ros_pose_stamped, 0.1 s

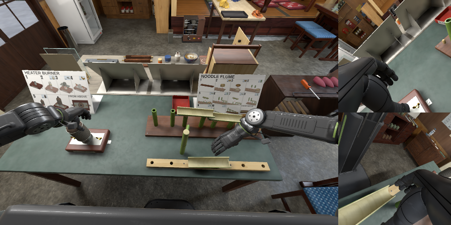R 371 -247 175, 0 0 -100, -43 90 0, 81, tips 13 -10 103, 18 88 104, 3 89 106, -11 89 102, -23 87 86. L 424 369 290, 0 1 -100, -100 1 0, 44, tips 12 -11 104, 18 -68 105, 3 -68 106, -11 -68 103, -23 -70 91. Base. Camera 127 3 769, 60 2 -80, 3 -100 0
right_pose: {position: {x: 0.3714, y: -0.2471, z: 0.1751}, orientation: {x: 0.223, y: -0.975, z: -0.001, w: 0.001}}
right_gripper: {position: 0.0806}
right_thumb: {thumb_x: 0.0128, thumb_y: -0.0100, thumb_z: 0.1034}
right_index: {index_x: 0.0177, index_y: 0.0884, index_z: 0.1045}
right_middle: {middle_x: 0.0032, middle_y: 0.0887, middle_z: 0.1056}
right_ring: {ring_x: -0.0107, ring_y: 0.0892, ring_z: 0.1025}
right_little: {little_x: -0.0233, little_y: 0.0870, little_z: 0.0859}
left_pose: {position: {x: 0.4238, y: 0.3685, z: 0.2898}, orientation: {x: -0.704, y: 0.711, z: 0.000, w: 0.003}}
left_gripper: {position: 0.0444}
left_thumb: {thumb_x: 0.0124, thumb_y: -0.0106, thumb_z: 0.1044}
left_index: {index_x: 0.0177, index_y: -0.0676, index_z: 0.1052}
left_middle: {middle_x: 0.0030, middle_y: -0.0676, middle_z: 0.1057}
left_ring: {ring_x: -0.0106, ring_y: -0.0680, ring_z: 0.1025}
left_little: {little_x: -0.0235, little_y: -0.0699, little_z: 0.0914}
base: {forward: 0.0000, left: 0.0000, turn_left: 0.000}

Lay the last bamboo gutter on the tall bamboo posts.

right_pose: {position: {x: 0.3669, y: -0.2361, z: 0.1605}, orientation: {x: 0.332, y: -0.943, z: 0.000, w: 0.002}}
right_thumb: {thumb_x: 0.0128, thumb_y: -0.0096, thumb_z: 0.1037}
right_index: {index_x: 0.0177, index_y: 0.0878, index_z: 0.1045}
right_middle: {middle_x: 0.0032, middle_y: 0.0883, middle_z: 0.1055}
right_ring: {ring_x: -0.0106, ring_y: 0.0888, ring_z: 0.1024}
right_little: {little_x: -0.0233, little_y: 0.0870, little_z: 0.0858}
left_pose: {position: {x: 0.4236, y: 0.3689, z: 0.2897}, orientation: {x: -0.704, y: 0.710, z: 0.001, w: 0.004}}
left_gripper: {position: 0.0439}
left_thumb: {thumb_x: 0.0125, thumb_y: -0.0105, thumb_z: 0.1044}
left_index: {index_x: 0.0176, index_y: -0.0672, index_z: 0.1052}
left_ring: {ring_x: -0.0106, ring_y: -0.0682, ring_z: 0.1026}
base: {forward: 0.0001, left: -0.0001, turn_left: 0.000}
